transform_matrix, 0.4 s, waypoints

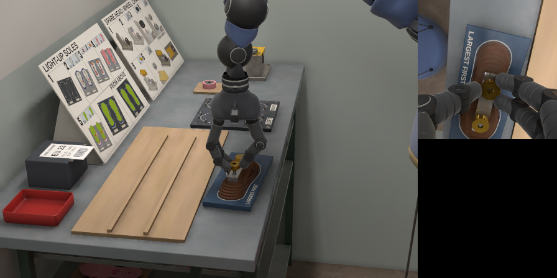R 600 -130 87, 0 0 -100, 96 -27 0, 16, tips 0 -19 175, 15 20 177, -15 20 177. Camera 870 1295 789, -13 -90 -41, -99 16 -3
matrix: 0.272 0.962 0.002 0.600 0.962 -0.272 0.003 -0.130 0.004 0.001 -1.000 0.087; gripper: 0.016; thumb: 0.000 -0.019 0.175; index: 0.015 0.020 0.177; middle: -0.015 0.020 0.177

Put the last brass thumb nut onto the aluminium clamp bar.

matrix: 0.272 0.962 0.002 0.599 0.962 -0.272 0.003 -0.131 0.004 0.001 -1.000 0.083; gripper: 0.001; thumb: 0.000 -0.014 0.174; index: 0.015 0.015 0.176; middle: -0.015 0.017 0.176
